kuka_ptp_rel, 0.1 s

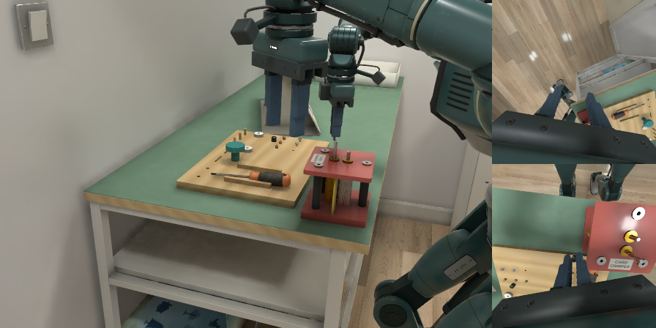R joints 99 37 -94 123 -84 87 -106, 351 -105 950, 0 0 -100, -20 98 0, 9. L joints 130 63 -109 98 -70 105 78, 423 345 1105, 0 0 -100, 69 -73 0, 46. Torso joints 357. Base. Camera 351 989 1310, 18 -90 -39, -98 -20 1

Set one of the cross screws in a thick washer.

R: PTP_REL {A1 0.56, A2 -3.69, A3 1.11, A4 -0.05, A5 1.23, A6 0.26, A7 -5.06}
R: GRIP(0.0)
L: PTP_REL {A1 0.04, A2 -0.07, A3 0.03, A4 -0.09, A5 0.04, A6 0.07, A7 -0.01}
